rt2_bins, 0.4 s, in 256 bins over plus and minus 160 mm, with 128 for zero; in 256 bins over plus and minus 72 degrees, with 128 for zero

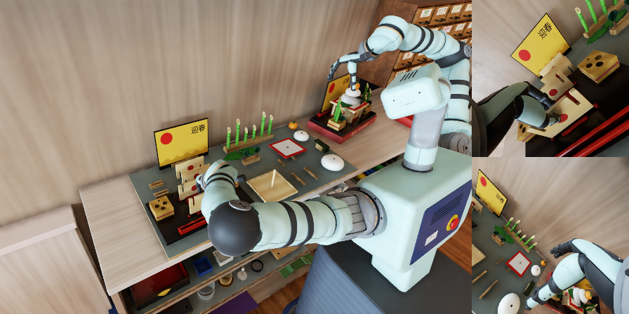R 431 -87 1209, 0 0 -100, 100 0 0, 81, tips 13 -10 103, 18 89 104, 3 90 105. L 461 404 895, 5 -1 -100, -99 -12 -5, 2, tips 12 -31 105, 20 -45 106, 5 -46 105. Base. Camera -137 696 1584, 65 -44 -62, -53 -85 5

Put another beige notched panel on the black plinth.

0 128 128 128 128 128 128 0 128 128 128 128 128 128 128 128 128 128 128 123 128 127 128 255 129 128 128 128 128 128 128 128 128 128 128 128
